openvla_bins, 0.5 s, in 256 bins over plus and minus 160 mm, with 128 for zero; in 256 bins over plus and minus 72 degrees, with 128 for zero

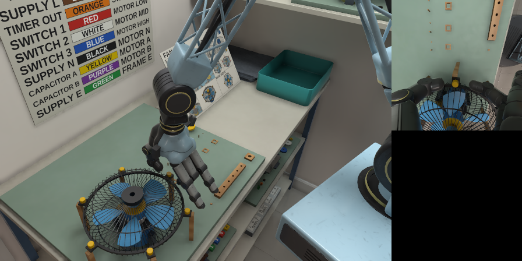R -72 123 840, -9 74 66, 81 44 -39, 52, tips 0 -39 162, 30 125 157, 0 36 163, -30 123 159. Base. Camera 763, 2 -78 -63

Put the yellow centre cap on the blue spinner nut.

131 101 125 128 134 132 87 128 128 128 128 128 128 128 128 128 128 128 128 128 128 128
